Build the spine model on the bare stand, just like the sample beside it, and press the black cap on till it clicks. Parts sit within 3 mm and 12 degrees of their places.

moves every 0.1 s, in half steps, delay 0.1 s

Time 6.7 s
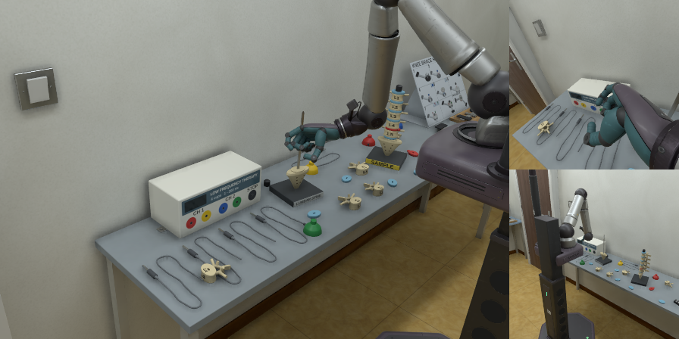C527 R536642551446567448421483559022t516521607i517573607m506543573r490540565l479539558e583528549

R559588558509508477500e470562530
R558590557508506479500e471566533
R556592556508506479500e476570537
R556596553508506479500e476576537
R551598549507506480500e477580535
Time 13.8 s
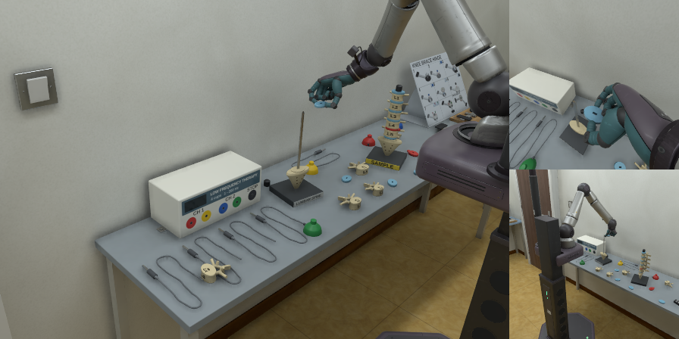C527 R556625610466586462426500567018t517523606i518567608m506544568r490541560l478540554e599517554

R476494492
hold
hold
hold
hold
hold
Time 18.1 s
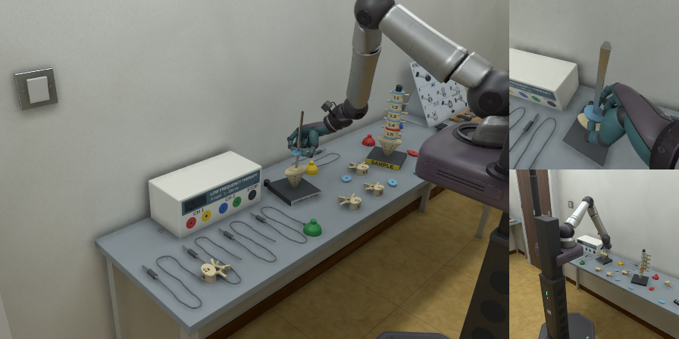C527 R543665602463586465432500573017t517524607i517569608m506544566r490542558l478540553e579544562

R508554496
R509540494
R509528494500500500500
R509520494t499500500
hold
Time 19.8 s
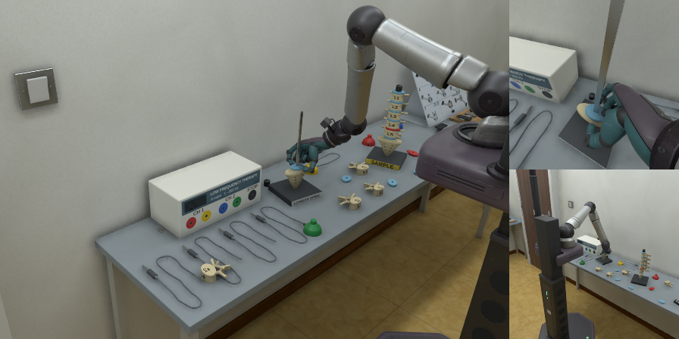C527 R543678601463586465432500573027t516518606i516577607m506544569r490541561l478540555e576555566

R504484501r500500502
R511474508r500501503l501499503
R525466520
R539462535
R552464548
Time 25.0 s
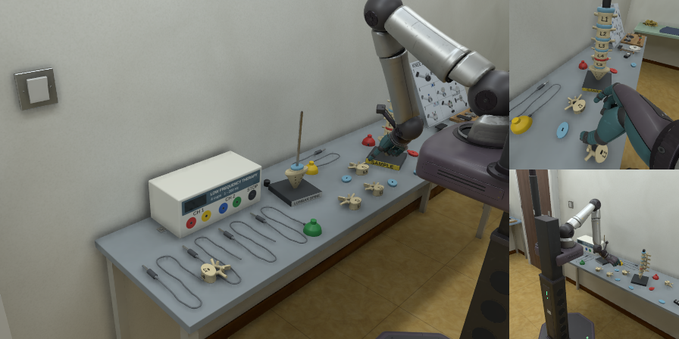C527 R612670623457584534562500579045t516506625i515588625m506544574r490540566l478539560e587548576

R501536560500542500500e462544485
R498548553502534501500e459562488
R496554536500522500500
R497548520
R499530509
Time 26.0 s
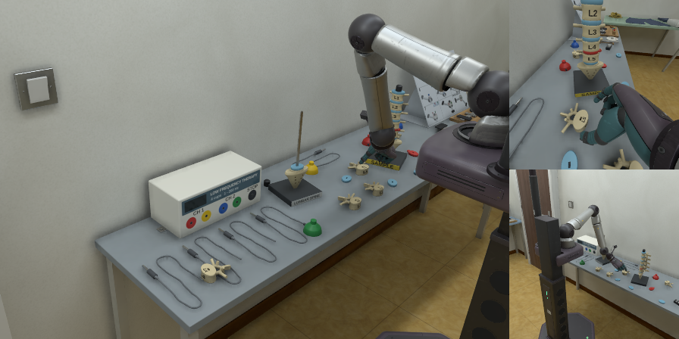C527 R612683638470584545583500556045t516506625i515588625m506544574r490540566l478539560e579561573

R496530509
R492536511
R491540513
R488540516
R491534516500498500500
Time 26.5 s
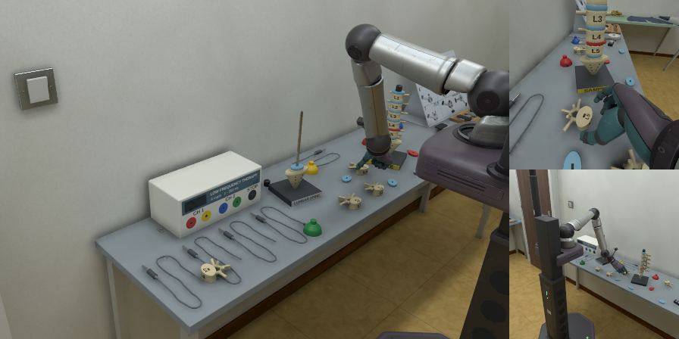C527 R610691640470584545583500556045t516506625i515588625m506544574r490540566l478539560e578568575

R492528514
R495520511
R493514510
hold
hold
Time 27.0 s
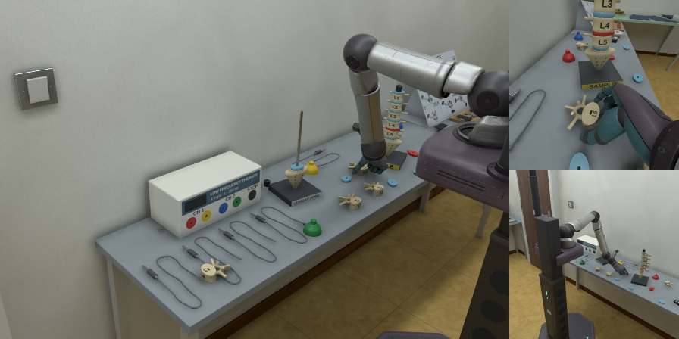C527 R608696643469584545582500557045t516506625i515588625m506544574r490540566l478539560e577575575

R503500500
Rt500505500i500494500
Rt500511500i500488500
Ri500488500
Rt500510500i500488500
Rt500498500i500499500
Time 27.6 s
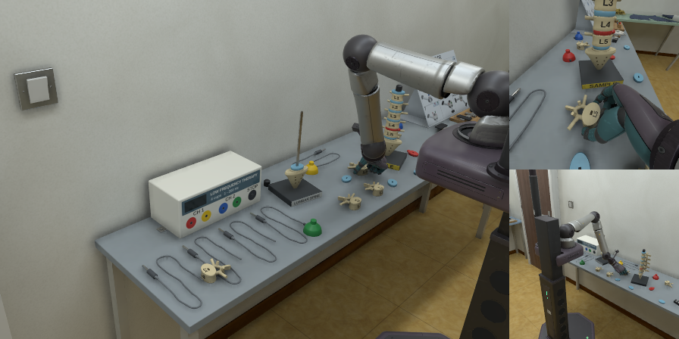C527 R608697643469584545582500557032t516514625i515579626m506544574r490540566l478539560e577575575

Rt500503499i500495499m500500499r500500499l500500499
Rt500509499i501491499m500500497r500500497l501500497
Rt500513498i501488498
Rm500500497r500500497
Rt500515498i501486498m500500497r500500497l501500498
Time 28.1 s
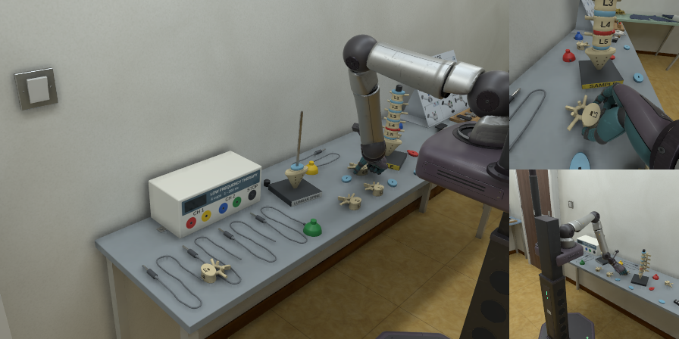C527 R608697643469584544582500557031t515514624i515577625m506544571r490540564l479539557e577575575

Rm500500497r500500497l500500498
Rt501514498m500500497r500500497l500500498
Rm500500497r500500497l500500498
hold
R501498498m500500497r500501497l500501498
R501490498
R501480498
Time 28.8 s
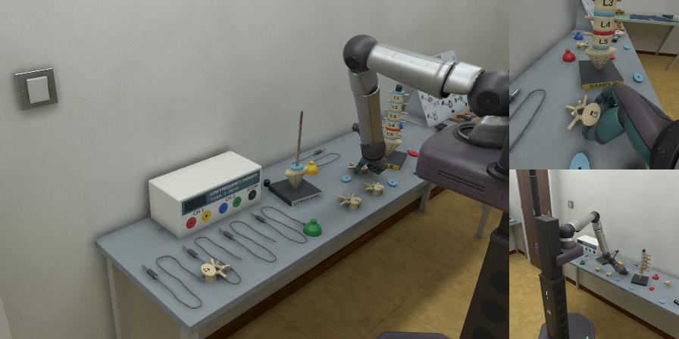C527 R608697643469584545582500557031t515514624i515576625m506544566r491540559l479540554e577575575

R500466497m500501498r499501499l500501498
R494456491
R482440477502500501500e483448463
R469428458r500501499l500501499
R453426436
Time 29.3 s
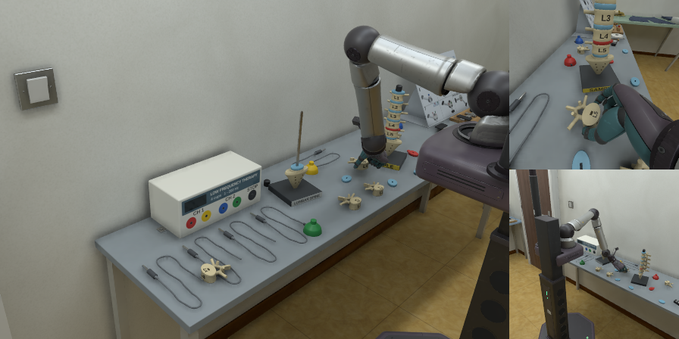C527 R606689642469584545582500557031t515514624i515577625m506545563r490541557l478541551e576568573

R440430419502500501500
R432434411
R430434409502500501500
R432430411
R435424416502500501500
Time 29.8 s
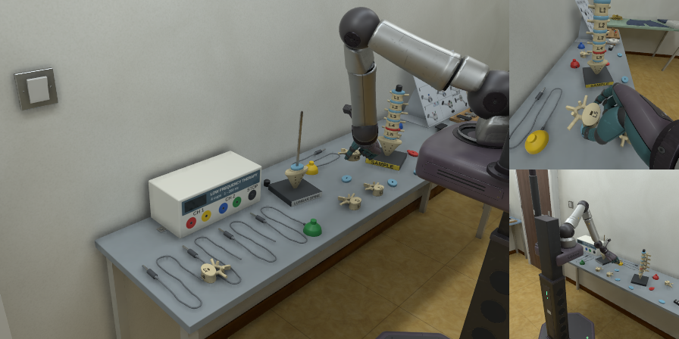C527 R594674627469583545582500557031t515514624i515577625m506545563r490542556l478542551e568553549

R439416421
R445408426
R449404428
R451400432502500501500
R451396435
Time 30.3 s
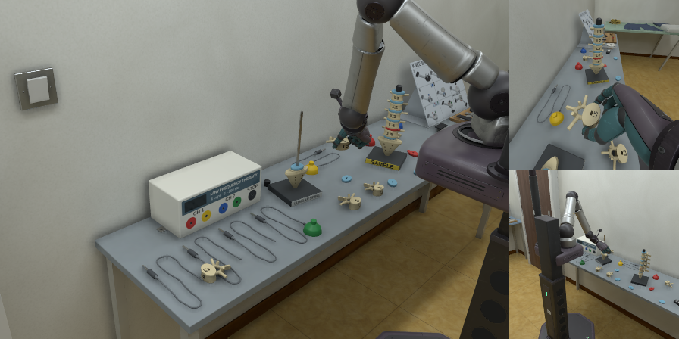C527 R580656608468583546582500557031t515514624i515577625m506545563r490542556l478542551e575532530

R452394437
R451392442e586424474
R450394446
R447402457
R451416469
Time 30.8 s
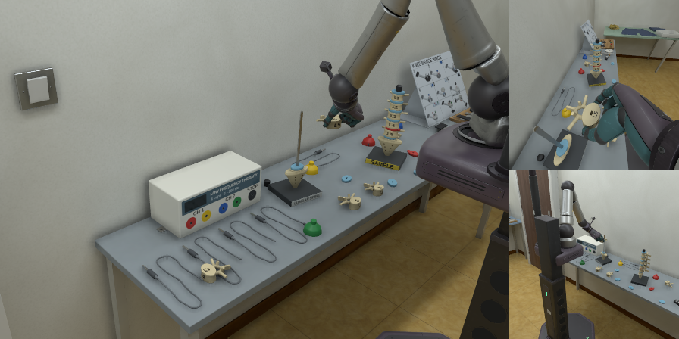C527 R567630592468582547582500557031t515514624i515577625m506545563r490542556l478542551e595512524

R456442493502500501500
R466468510
R479488515
R491496509
hold
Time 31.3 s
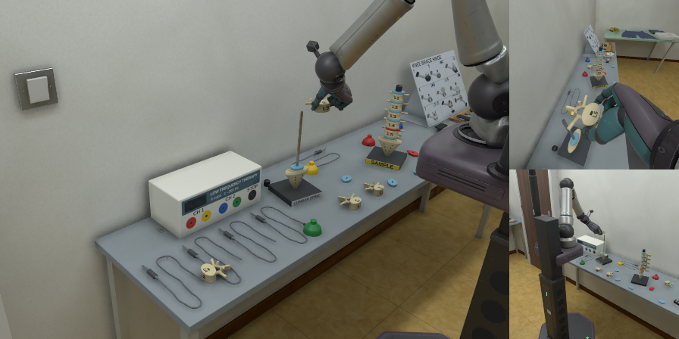C527 R557618590468582547582499557031t515514624i515577625m506545563r490542556l478542551e601508523

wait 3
R504498501
hold
hold
R504500501
hold
Rt500514499r500501500
R503498500
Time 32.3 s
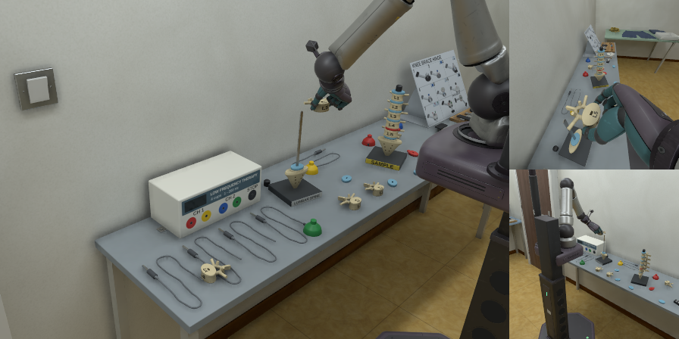C527 R557618591468582548582500557031t515514624i515577625m506545563r490542556l478542551e601508524

R495498506
R480500520
R464504536500496500500
R453508547
R452508549500494500500
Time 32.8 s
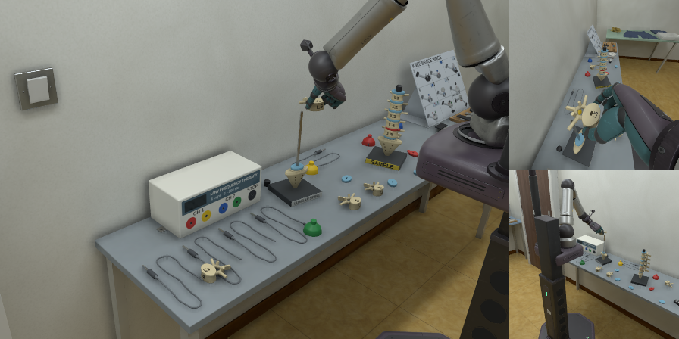C527 R552618595467582547582499558031t515514625i515576625m506545563r490543556l478542551e598510525

R458510544e467526515
R470510530
R483510517500498503500
R494510508
R500510503
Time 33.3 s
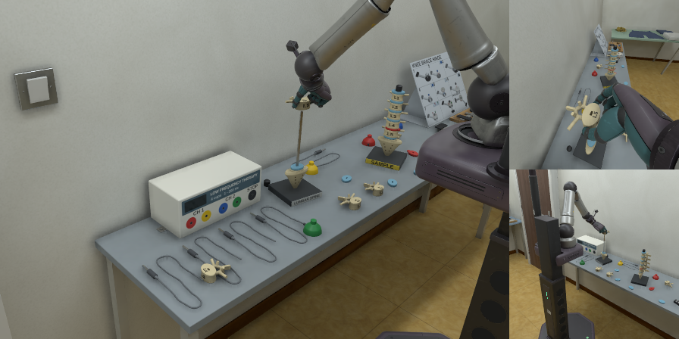C527 R544621602466582546580500560031t515514625i515576625m506545563r490543556l478542551e591515529

R503510500
R503510500
R503510500
R503510500
R503508500
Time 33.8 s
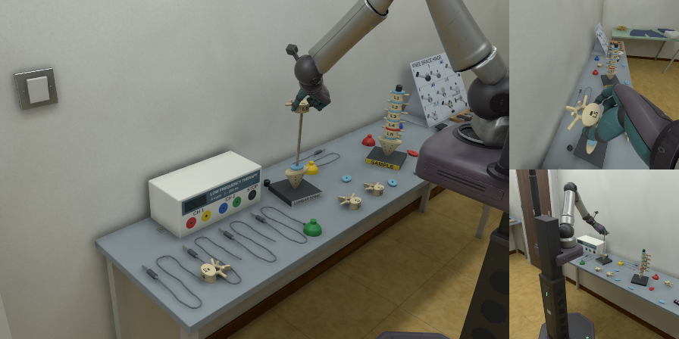C527 R544623603465582546580500560031t515514625i515576625m506545563r490543556l478542551e590517529

R503506500
hold
hold
hold
R504506501
R504514501
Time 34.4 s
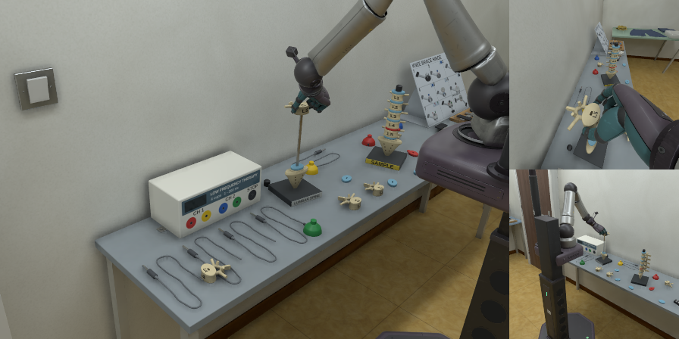C527 R544625603465582546580500560031t515514625i515576625m506545563r490543556l478542551e589517529

R503528500
R503538500
R503552500
R503564500
R503576500e452552497
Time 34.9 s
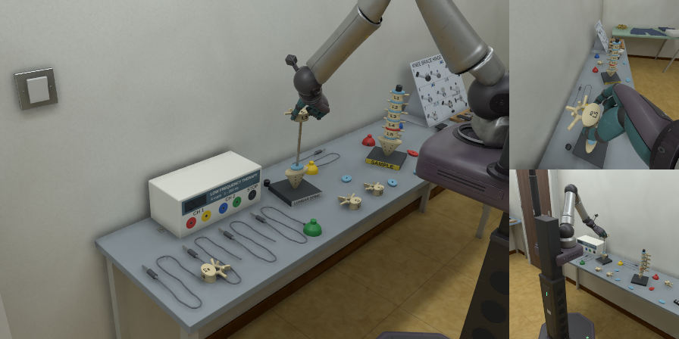C527 R544631603465582546580500560031t515514625i515576625m506545563r490543556l478542551e584521530

R503584500e448560497
R503586500e448566497
R504588501500500500500
R504588501
R503586500
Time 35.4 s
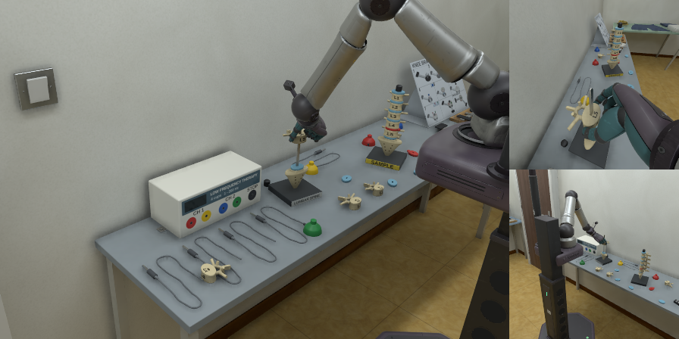C527 R544651603465582546580500560031t515514625i515576625m506545563r490543556l478542551e573535530

R503576500
R503562500
R503546500
R503532500e485532497
R503522500
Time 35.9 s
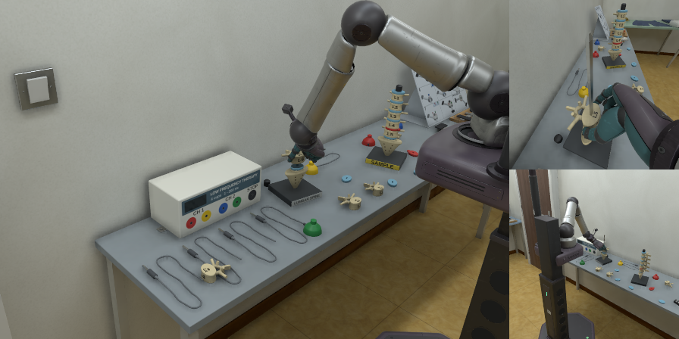C527 R544667603466582546580500560031t515514625i515576625m506545563r490543556l478542551e566548531

R503512500
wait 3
Rt501507499i501493499
Rt500501500i500499500
Rt500498500i500502500
Rt500496500i500504500
Rt500490500i500511500m500499503r500499502l500499501
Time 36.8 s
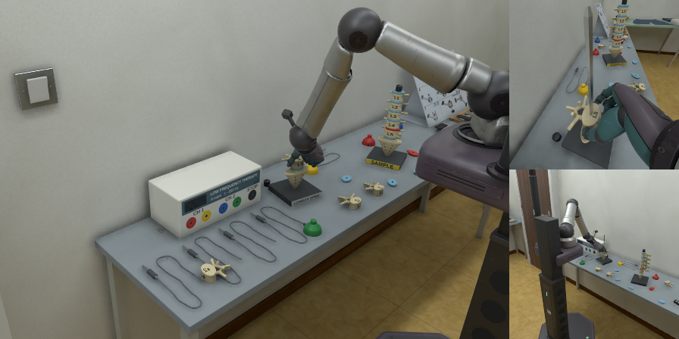C527 R544671603466582546580500560033t515513625i515578626m506545563r490543556l478542551e565551530

Rm500500506r500500504l501497503
Rt500496500i500506500m500500506r500499504l500499504
Rm500500506r500497504l501498505
R505498496m500499505r500497504l501499506
R510496490m500499504r500498504l501499504
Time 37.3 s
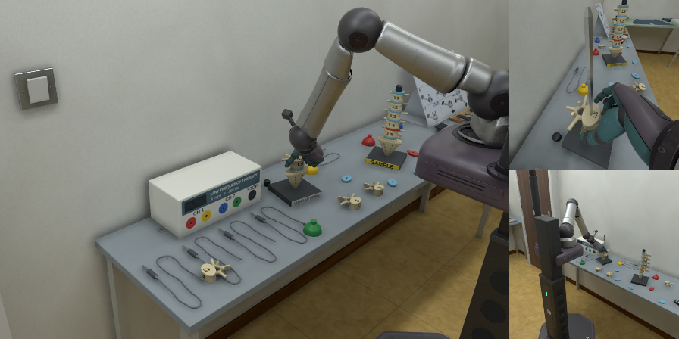C527 R544670603466582546580500560047t515504625i515588626m506544569r490542560l478540554e565551530

R518490479m500500503r500500502
R528484468t500501500r500500502l500500501
R536476457l500500501
R542470449r500500502
R542466446r500501501e519460457
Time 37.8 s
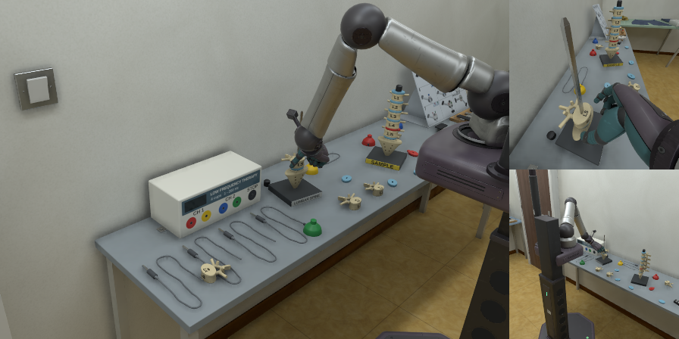C527 R548668597465582546580500560045t515506625i515588626m506544574r490539565l479539559e566547526

R538466451e519462460
R530474465
R519484481
hold
hold
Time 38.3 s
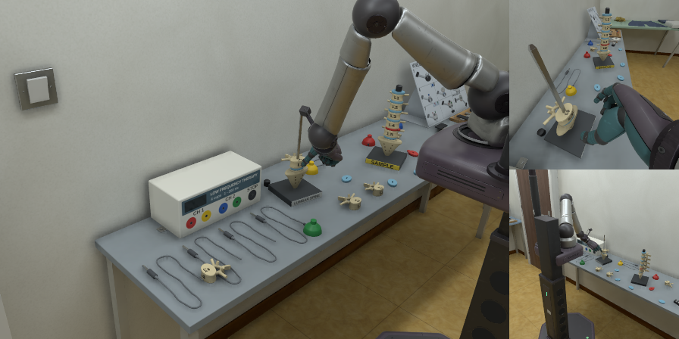C527 R555662588465582546580500560045t515506625i515588626m506544574r490540566l479539559e570540518

R503500500
hold
Rt500499500i500501500
Rt500496500i500505500
Rt500489500i500512500
Rt500485499i500515499
Rt500486498i501512498
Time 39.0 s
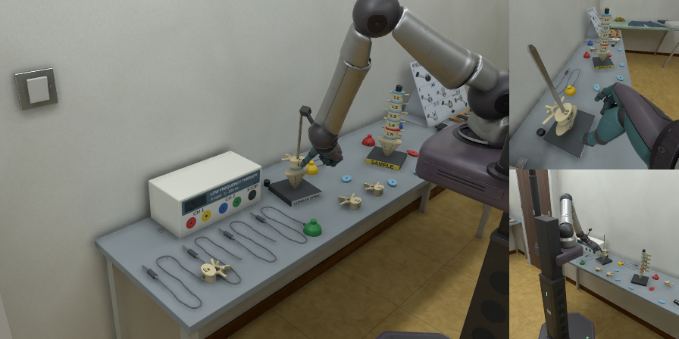C527 R555662588466582546580500560057t515499625i514597626m506544574r490540566l479539559e570540518

hold
hold
hold
hold
R519490509t500515501i499489501
R537482517t500516500
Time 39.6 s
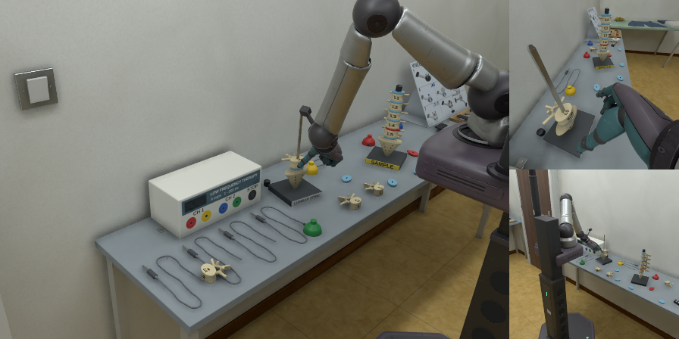C527 R555662588466582546580500560072t515488623i515605624m506544574r490540566l479539559e570540518

R560470529500498500500t500515498i500487500
R576460538t500510493i500487490
R592452547500498500500t501511486i501486485e521468491
R603448553500498500500t501509494i500493497
R609446554500496500500t500506497i500496500m500500498r500500498l500500498
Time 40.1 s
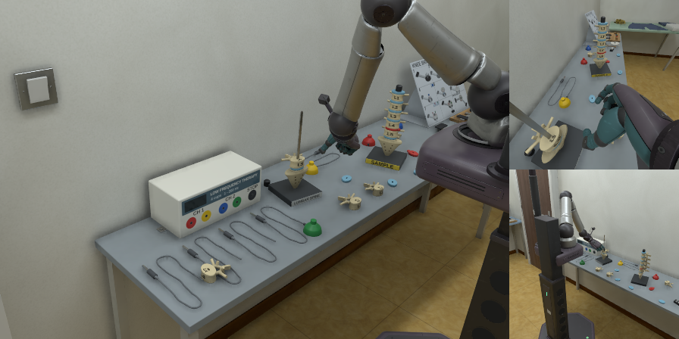C527 R570654596465582546579500561035t516512615i515581614m506544574r490540566l479539559e573534518

R612444554t500501495i500499495m500499500r499500500l500500501
R613444555500498500500t500501496i501498496l501500500
R614446554500498500500t500504496i501497497m500500498r500500498l500501499
R615448556500496500500t500498501i500501500m500501500r500500501l501500500
R612452560t500501500i500498498m500500499r500500499l500500499
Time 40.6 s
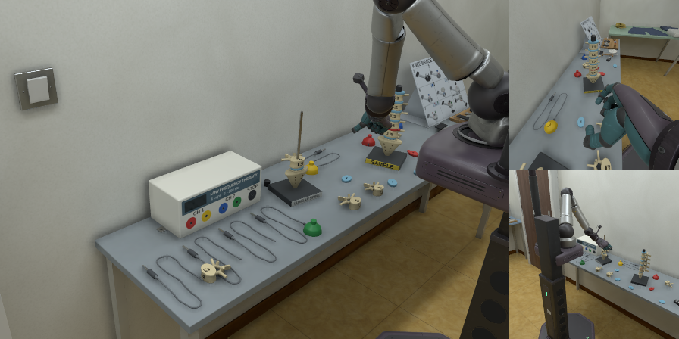C527 R592643607464582545578500563030t516516610i516579613m506543574r490540565l479539559e578527521

R612460564500494500500t499497501i499503500m500500502r500500502l500500501
R612470567501492498500t500502499i500498500m500500499r500500499l500500499
R610482573500488500500t500499500i500501500m500500501r500500501l500500501
R610496577500486500500t500502499i500497498m500500499r500500499l500500499
R608510583500484500500t500505499i500495498m500500497r500500497l501500497
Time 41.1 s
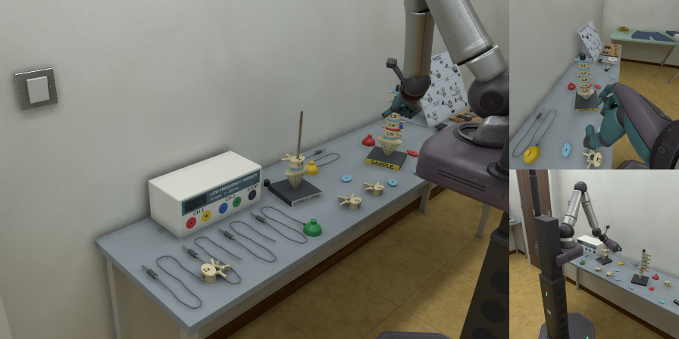C527 R620635623462582542574500567030t515516610i516578612m506544573r490540565l478539559e599514549

R602524587500482500500t501506499i501494498m500500497l501501497
R595540587500480500500m500500497r500500497
R588552586500478500500t500497499i500504499m500500503r500500503l500500503e585556614
R581562586498476499500t499493499i499507500m500500504r500501503l500500502
R575570587500476497500i499507500
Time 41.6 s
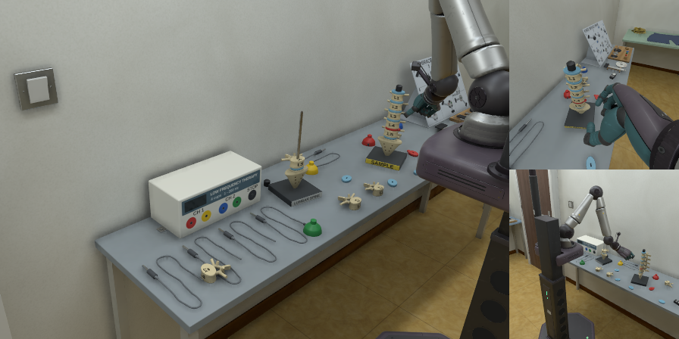C527 R639641641456582537564500577022t516521609i516573610m506543570r490540562l479540556e622520576

R574574586500476497500r500500502l500500501
R572576585501476498500t500499500
R569576585500476500500e585592570
R568576587500476500500e581596559
R566578585501476498500e577602551
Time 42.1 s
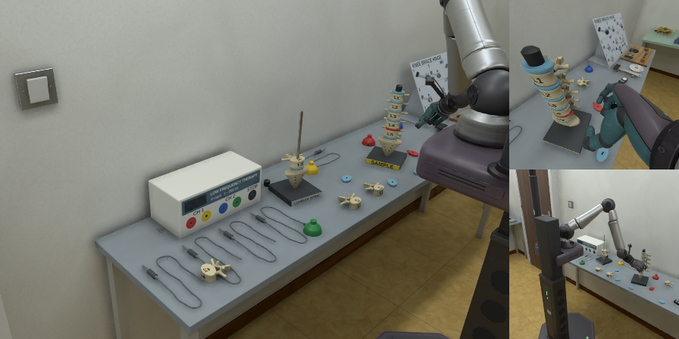C527 R656660663450583526547500588032t515515609i515580610m506544574r490540566l478540559e641538596

R563580583500476497500e573610543
R558584580501478498500
R553588576501480498500
R540590564501484498500
R528586550501486498500
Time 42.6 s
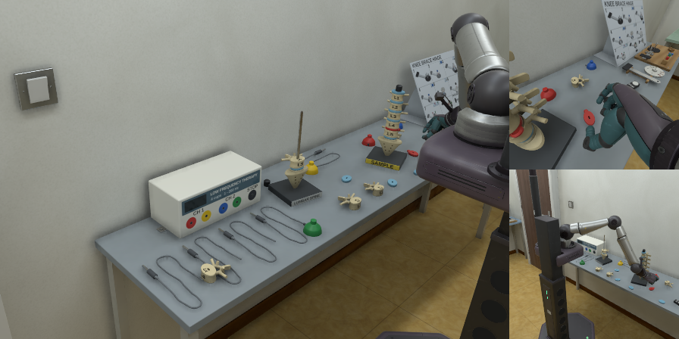C527 R670679681447583516530501595032t515515609i515580610m506544574r490540566l478540559e658563605

R510572530
R501554516
R494530505
hold
R498502499
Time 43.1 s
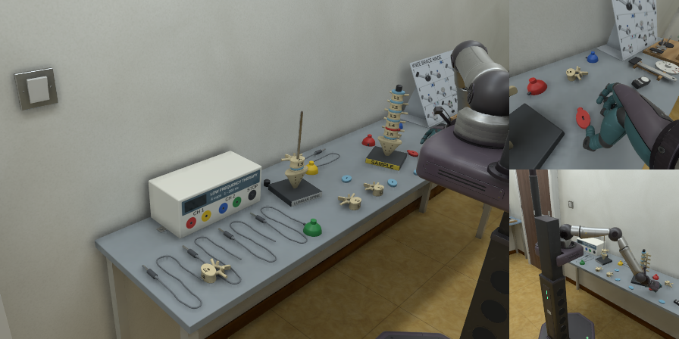C527 R672693687446583514525500597032t515515609i515580610m506544574r490540566l478540559e663583607

hold
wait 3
R498496496
hold
R498496496
hold
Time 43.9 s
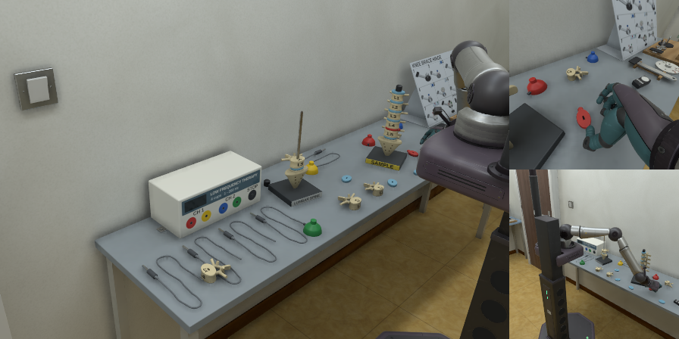C527 R672693687447583514526500597032t515515609i515580610m506544574r490540566l478540559e663583607

hold
R491506499
R486514499500502500500
R477524501
R473528503500504500500
R474530501
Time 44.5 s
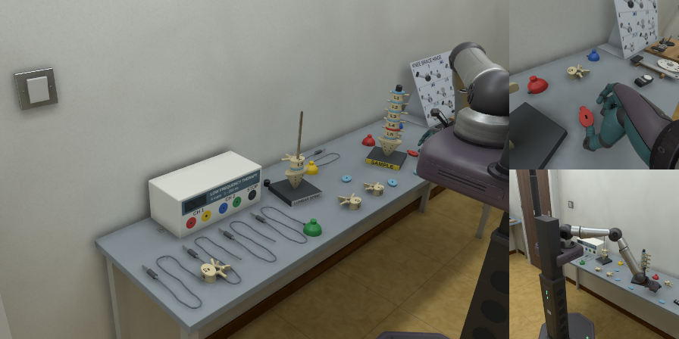C527 R670695687447583515526500596032t515515609i515580610m506544574r490540566l478540559e662585607

R480528500
R487520501
R493516500
hold
Rt501504498i501494498
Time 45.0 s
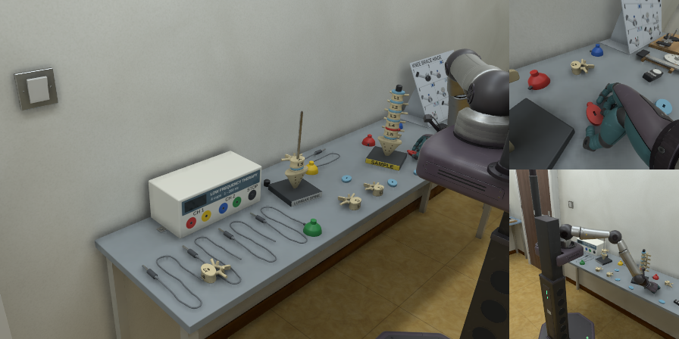C527 R665701688447583515528500596032t515515609i515580610m506544574r490540566l478540559e660590607

R500504497t502512498i502488498
hold
Rt501510499i501495500
Rt499499499i500499499r500500499
Rt499500498i500497498m500500497r500500497l500500498
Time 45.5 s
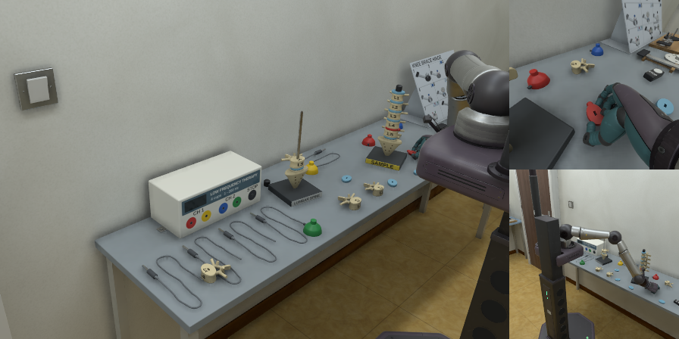C527 R665702688447583515528500596021t517522607i517572608m506544574r490540566l478540559e660590607

Rt499500499
Rt500502499m500500497r500500497l501500497
Rt500503500i500496500m500500497r500500497
Rm500500497r500500497l501501498
Rt500502500i500497500m500500497r500500497l500500498
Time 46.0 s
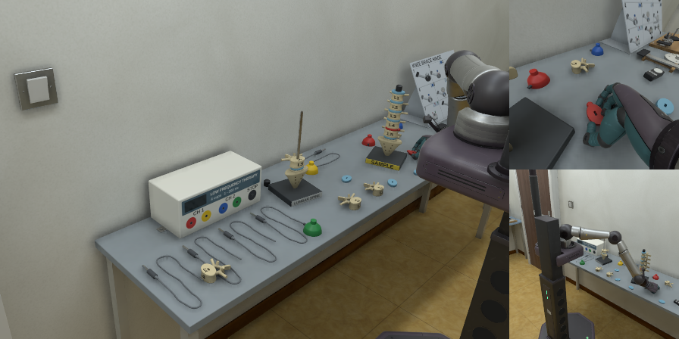C527 R665702688447583515528500596021t517521606i517571607m506544570r490540563l479540556e660590607

R500492497r500501498l500501498
R500482497i501496499m500500498
R499466492500502500500
R499452484500504500500i500497499
R500440463500508500500m500500501l500500501
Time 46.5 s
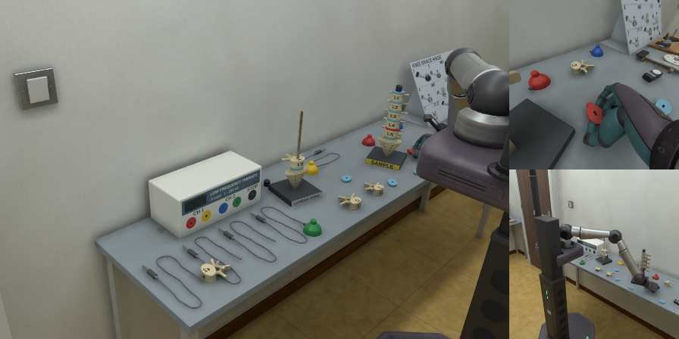C527 R665699687447583515528500596021t517521607i517571608m506544567r490541560l479541554e660587607

R499434440500512500500
R499434410500520500500
R497440389500524500500e467398488
R493448376500526500500e456410485
R489452373500528500500e452424485
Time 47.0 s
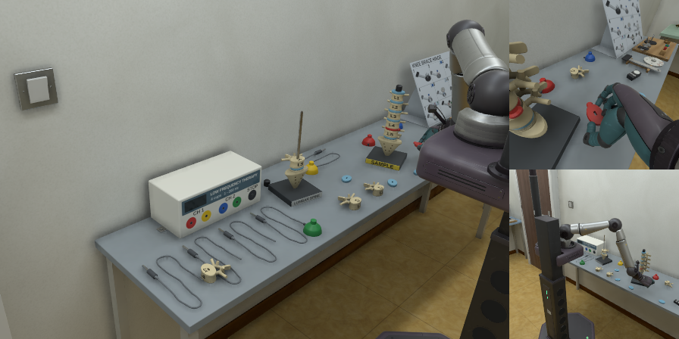C527 R665686673449583522539500592021t517521607i517571608m506544567r490541560l478541555e656566606

R481456373500528500500i501496498e449434482
R470454374500530500500m500500499l500500499e443438480
R456452381500530500500t500502499r500501499e430442477
R444450387500530500500e424444472
R432450393499528502500m500501499l501500499e415448468
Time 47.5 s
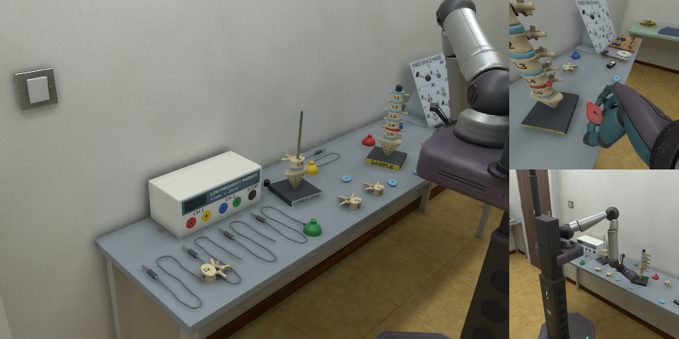C527 R661676648455584532557500582021t517521607i517571608m506544567r490541560l478541554e643550602

R423450399499528502500e411448460
R415450406499526502500e402448451
R412450411500526500500e400448440
R409448414500526500500e398446426
R408448416500526500500
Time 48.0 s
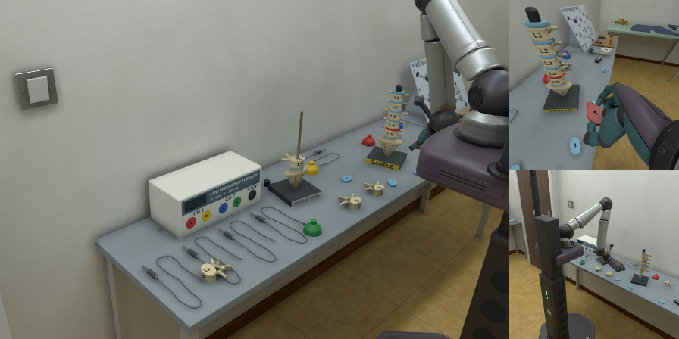C527 R643664624464584541575500566021t517522606i517571608m506545566r490542559l479541553e622538592

R407448417500526500500
R406450419500526500500
R406450419500528500500
R406450419499528502500
R403450422500528503500
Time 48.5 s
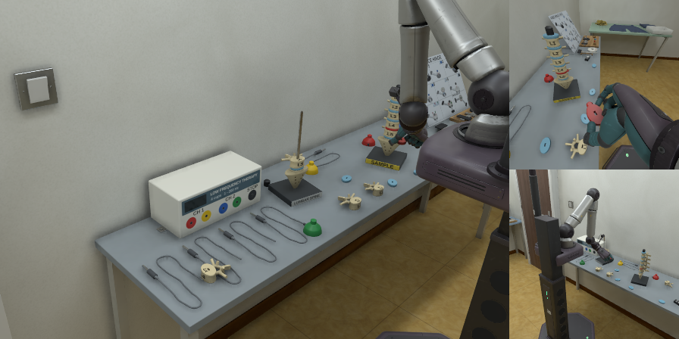C527 R622652606474583548587499549021t517522606i517571608m506545566r490542559l479541553e602524569

R401452425499526502500e500454418
R397452430500528500500e508466441
R394452435499528502500
R388452443499528502500
R385452451499528502500
